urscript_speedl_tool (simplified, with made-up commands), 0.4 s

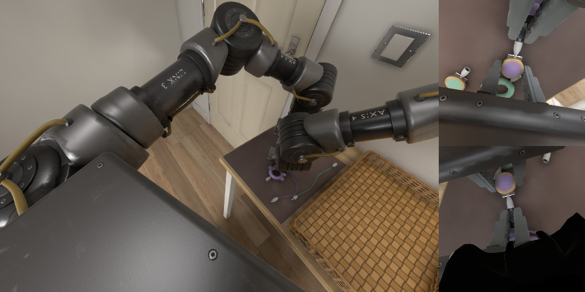R 226 505 330, 23 83 51, 91 0 -41, 9. L 250 509 386, 1 100 0, -92 0 40, 33. Base. Camera 533, 0 79 61, 100 0 0

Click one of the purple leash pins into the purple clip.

right: speedl(in_tool([0.023, 0.002, 0.014, 0.01, 0.04, 0.00]), a=5)
right: rq_move(254)
left: speedl(in_tool([-0.001, -0.003, 0.003, 0.00, 0.05, 0.01]), a=5)
left: rq_move(204)
set_base([0.000, 0.000, 0.000])
